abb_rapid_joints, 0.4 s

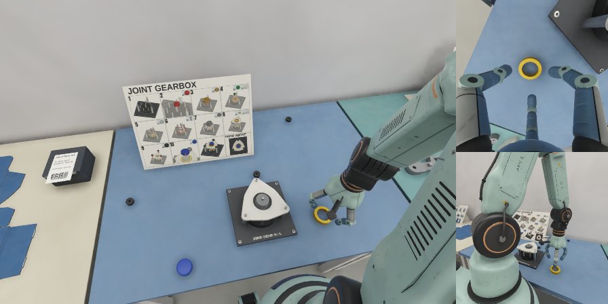R joints 30 14 143 11 18 -50, 245 -147 78, 0 1 -100, 98 18 0, 67, tips 0 -45 146, 34 20 146, -34 19 146. Torso joints 306. Base. Camera 42 197 700, 59 -11 -80, -18 -98 0
MoveAbsJ [30.2,14.0,143.3,10.5,18.4,-50.4], vmax, fine, tool0;
g_MoveTo 66.5;
Set_thumb [0.0,-45.4,146.3];
Set_index [33.9,19.6,146.0];
Set_middle [-34.0,19.5,146.0];
Set_torso [305.9];
Set_base [0.0,0.0,0.0];

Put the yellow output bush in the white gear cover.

MoveAbsJ [30.6,19.8,143.8,14.1,11.9,-54.6], vmax, fine, tool0;
g_MoveTo 70.1;
Set_thumb [0.0,-43.0,147.2];
Set_index [37.4,21.4,146.7];
Set_middle [-37.6,21.2,146.7];
Set_base [0.0,0.1,0.0];
